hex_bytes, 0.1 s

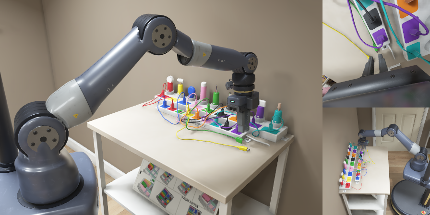R 282 418 851, 8 99 -11, 80 0 60, 16. Base. Camera 481, 0 37 93, 100 0 0

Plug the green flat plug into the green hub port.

802800809800800800DB9800800800
